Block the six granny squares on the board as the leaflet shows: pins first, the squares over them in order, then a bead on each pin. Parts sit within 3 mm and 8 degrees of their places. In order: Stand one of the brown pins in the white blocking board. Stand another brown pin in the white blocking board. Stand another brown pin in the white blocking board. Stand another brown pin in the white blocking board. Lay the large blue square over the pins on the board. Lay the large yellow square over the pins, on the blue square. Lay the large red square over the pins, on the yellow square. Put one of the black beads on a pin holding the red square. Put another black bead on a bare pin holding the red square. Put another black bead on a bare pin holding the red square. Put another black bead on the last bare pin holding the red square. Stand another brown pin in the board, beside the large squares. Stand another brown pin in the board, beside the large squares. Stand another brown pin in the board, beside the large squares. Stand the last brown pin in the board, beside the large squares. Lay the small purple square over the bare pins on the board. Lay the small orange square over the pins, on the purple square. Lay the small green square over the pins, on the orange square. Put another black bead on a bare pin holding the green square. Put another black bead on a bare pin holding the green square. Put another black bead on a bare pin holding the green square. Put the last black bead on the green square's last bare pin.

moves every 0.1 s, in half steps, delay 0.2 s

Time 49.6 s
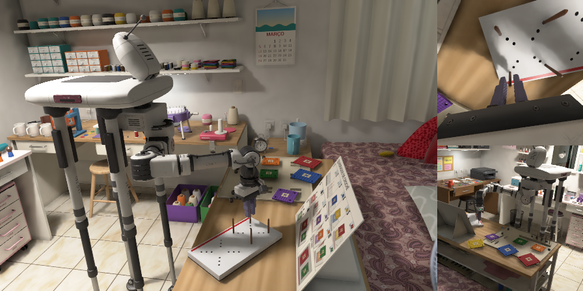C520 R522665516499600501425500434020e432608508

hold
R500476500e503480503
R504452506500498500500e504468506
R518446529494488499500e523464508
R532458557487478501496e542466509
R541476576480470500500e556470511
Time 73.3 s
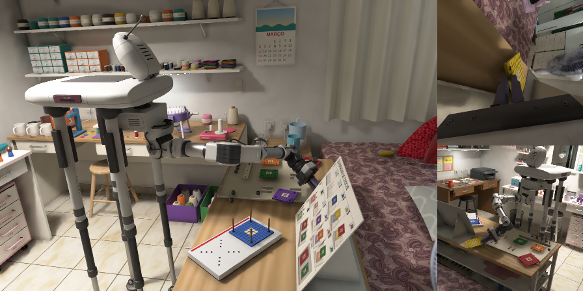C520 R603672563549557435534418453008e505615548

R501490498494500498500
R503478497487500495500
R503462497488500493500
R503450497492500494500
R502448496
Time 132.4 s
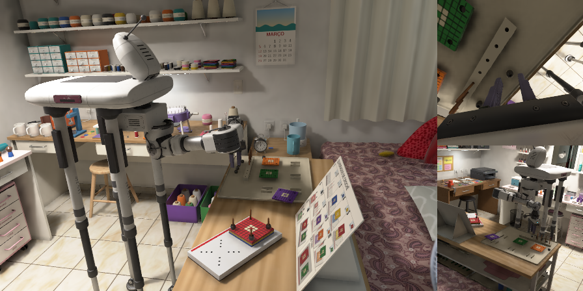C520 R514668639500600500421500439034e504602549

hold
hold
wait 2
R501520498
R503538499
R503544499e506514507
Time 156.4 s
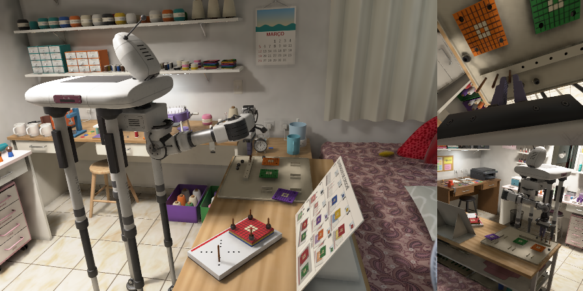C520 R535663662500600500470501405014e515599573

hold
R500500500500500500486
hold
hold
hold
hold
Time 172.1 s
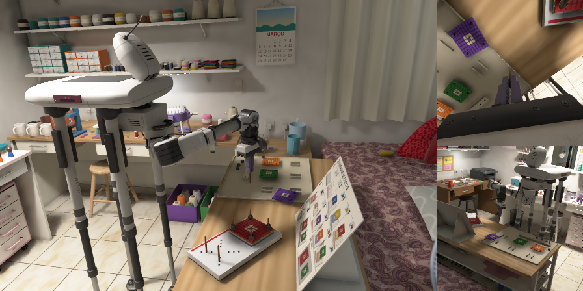C520 R527643563500600500432500427005e452598513

R476488388498506499500e440506492
R474488387497504501500e446506494
R473488386499504502500e445488501
R472488388e447474506
R469490389498502499500e456482505
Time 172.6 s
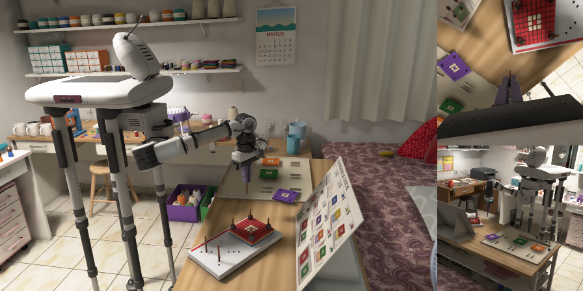C520 R521640533500600500428500431005e435599510

R469494389498502499500e467500501
R472498388e477510499
R472504388500502500500e484514497
R469518389e488514497
R469530393497502501500
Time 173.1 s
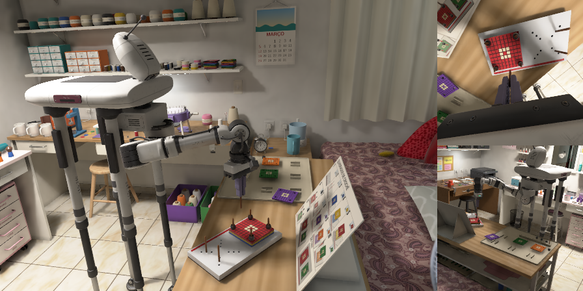C520 R513638503500600500426500432005e425597510

R475552407497502501500
R482570425
R489570454
R495556481e495526496
R500532496e496512498
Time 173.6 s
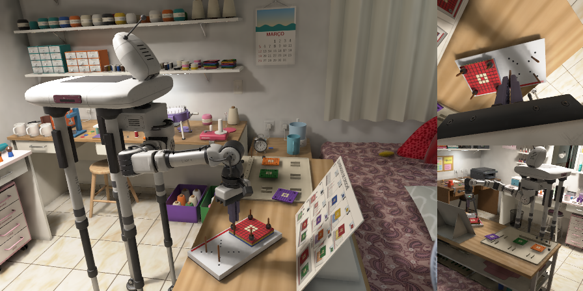C520 R506648477499600500425500434005e423605509

Re500502500
R502502501
hold
hold
hold
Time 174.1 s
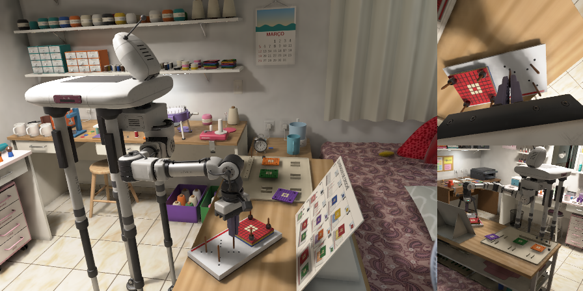C520 R506656475500600500425499434005e422608508

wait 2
R498510504501500498500
R496520505
R497522503503500499500
R499518502
R500518500
R500520500
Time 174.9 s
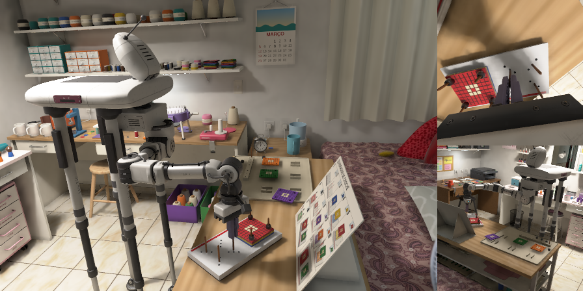C520 R505659475500600501425501434005e421610508

R500522500
R500520500
R498512499
hold
hold
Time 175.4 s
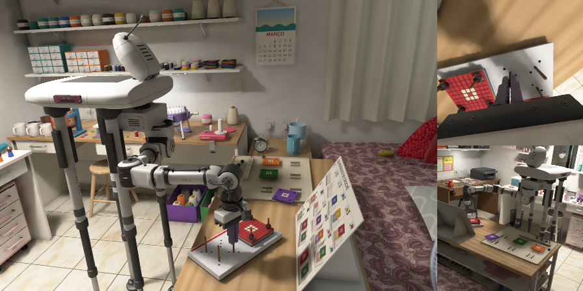C520 R505664475500600501425501434005e421613508

R500502500500500500515
hold
hold
R500500500
hold
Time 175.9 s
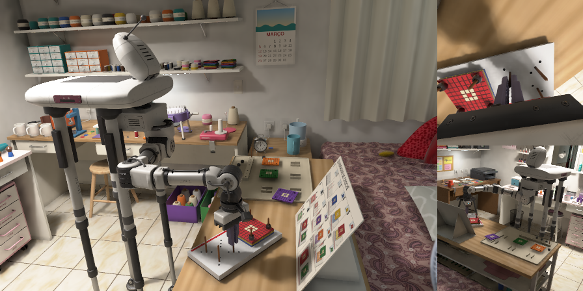C520 R505665475501600501425501434014e420614508

hold
R500476500e499482502
R502452505e503466503
R506444533500498500500
R513454566500494500500
R517466592500492500500
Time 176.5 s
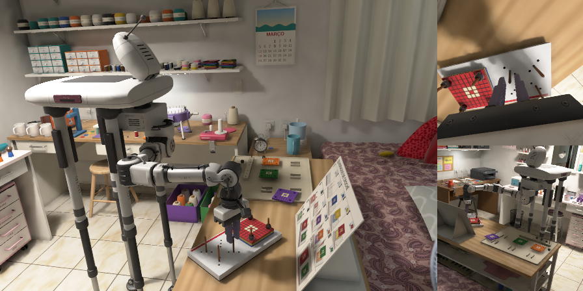C520 R505660476501600501425501434020e421610508

R518476606500492500504e492484503
R518486610500492500500e499486502
R519490613500492500500e508486501
R521494613502492501500e515490500
R521494613502492501500e522492499
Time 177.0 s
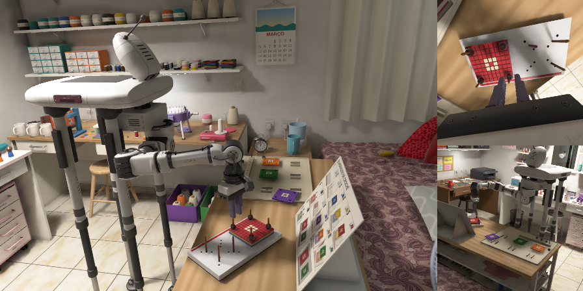C520 R509651499501600500430501429022e419606509

R519494613503490499500e529492499
R519496613503490499500e537488500
R521498613500492500500e543484501
R521498613500492500500e549484502
R519498613502492501500e558488503
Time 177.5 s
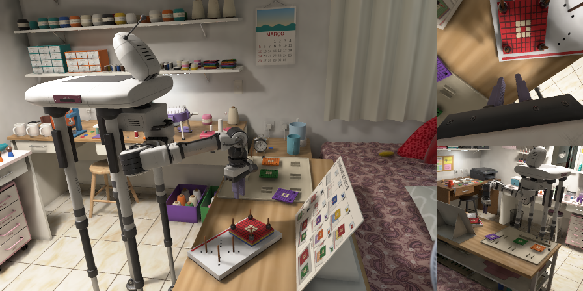C520 R514650529501600501436501423024e425603509

R519498613502490501500e565488506
R519500613503490499500e571486511
R520500611501492498500e576484515
R520500611500492500500e583482520
R519500613502490501500e589484527
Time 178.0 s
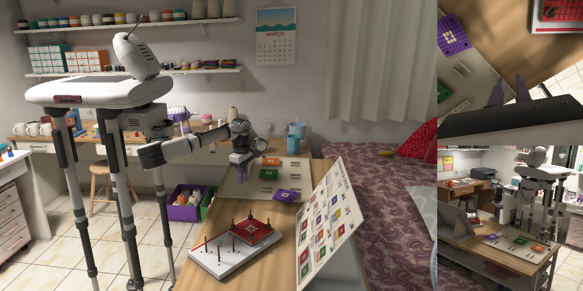C520 R519650559501600501442501419024e442598511

R519500613502490501500e588480533
R519500613501492498500
R519500613501492498500
R520500611502492501500
R520500611502490501500e591484563
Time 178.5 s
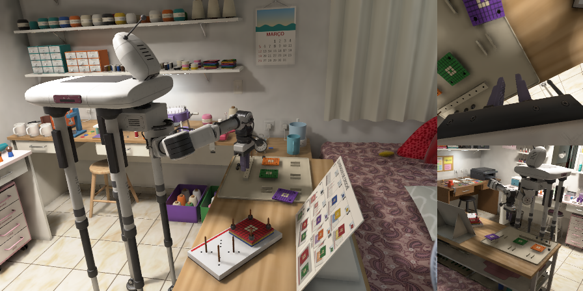C520 R524650589501600500449501414024e465593519

R519500613501490498500e588490568
R519500613501492498500e592518570
R519500613501492498500e591526578
R521502613502490501500e579512584
R519502613500490500500e570500591
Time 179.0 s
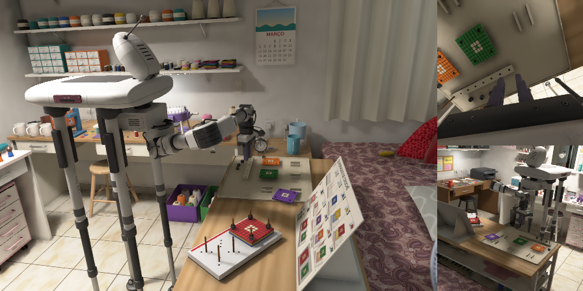C520 R528649618501600500456501410024e490592536

R520502611501492498500e560496593
R520502611501492498500e554498597
R520502611501492498500e548502601
R519504613501490498500e541506602
R520506611500490500500e534508604
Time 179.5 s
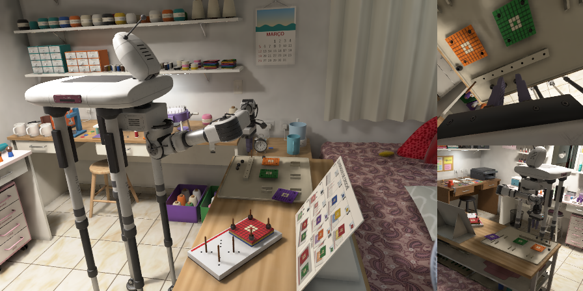C520 R534650648500600500463501407024e508593560

R520508606500492500500e528512603
R515512587501494498500e518512584
R510514563503496499500e510508559
R506508531e505506528
R504502510
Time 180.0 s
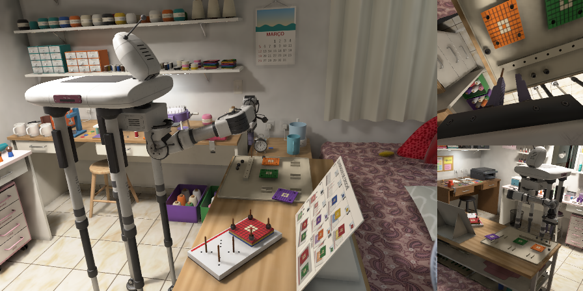C520 R538652676500600500470500405024e516595587

hold
hold
hold
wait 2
R499518497498498499490
R499536497
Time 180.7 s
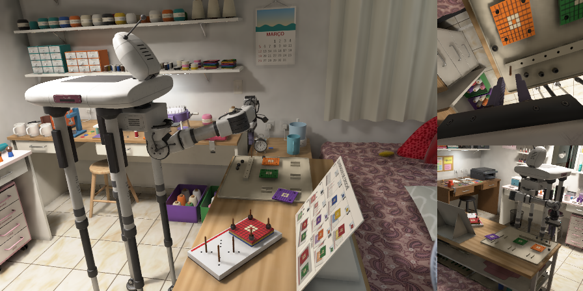C520 R539653680500600501470501404024e517596591

R500544500497498501500
R500540500
R500536500
R498530499
R500518500
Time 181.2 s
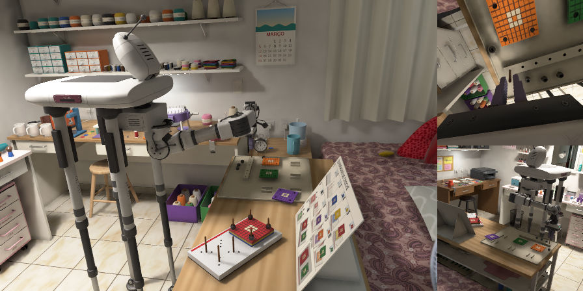C520 R539662680500600499472500404014e518600591

hold
hold
R500498500502500501486
hold
R500500500500500500500
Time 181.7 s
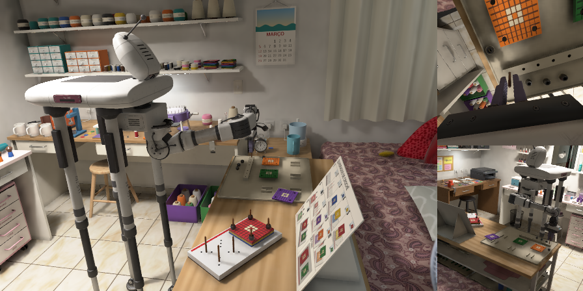C520 R539665680500600500472500404014e519603591

Re497490501
hold
hold
hold
R500478500
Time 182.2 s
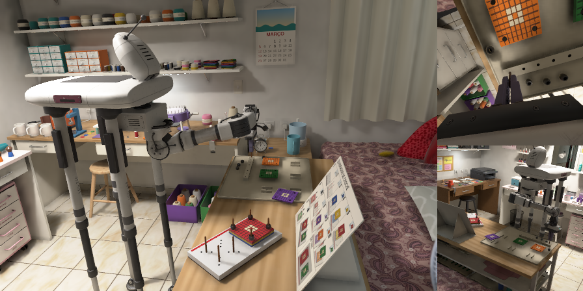C520 R539665680500600500472500404005e518602591

R498458495
R489452474500504500500
R482462446500508500500
R471476420500512500500e480474420
R463488399499516502500e471476401
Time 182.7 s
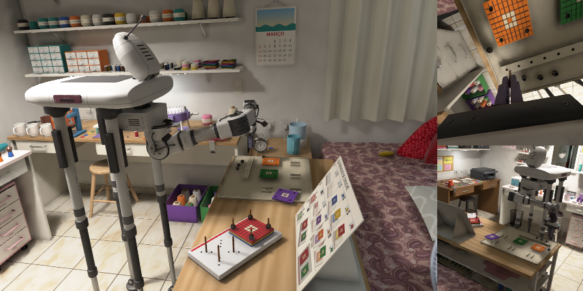C520 R537657676500600500470500405005e518599589

R459492391499518502500e463482393
R458496389499518502500e457488392
R458498389499518502500e450492394
R460500389499516502500e442494397
R460500389499516502500e432494399
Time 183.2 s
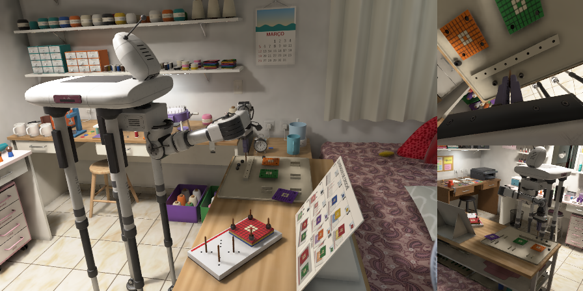C520 R528654649500600500456500410005e509593563

R461498388499516502500
R464498387499516502500
R465500387500514500500
R465500387498514499500e399506416
R468500386497512501500e393508424
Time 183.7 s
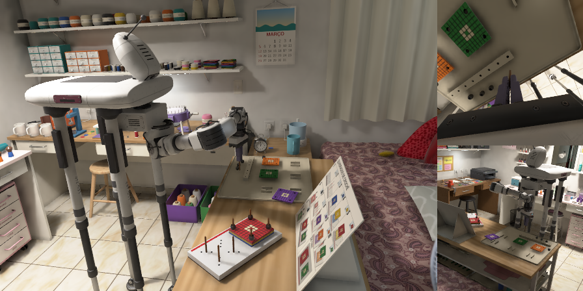C520 R518654620500600500444500417005e491593536

R468498386499512502500e388514432
R471500385499512502500
R473498386499512502500
R473498386499510502500
R475498385498508499500e383524469
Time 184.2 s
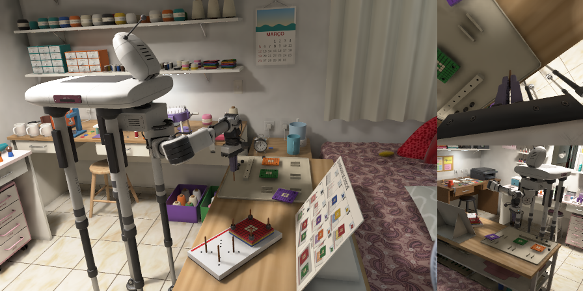C520 R510654590500600500435500424005e462597516

R475500385498508499500e387522480
R477500386499508502500e396522488
R478498384499506502500e406520497
R480498383498506499500
R482498384498506499500
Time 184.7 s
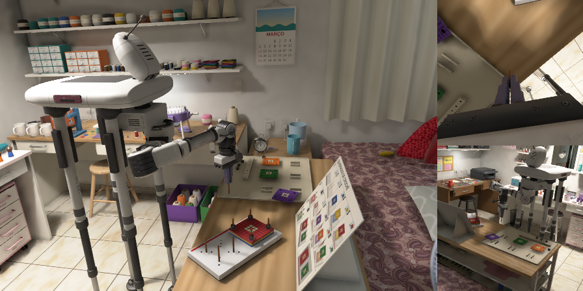C520 R504653560500600501429500429005e431604509

R484500384
R484500384499504502500e449512507
R485498383e460506507
R487498383497502501500e467506506
R489500384e477486508
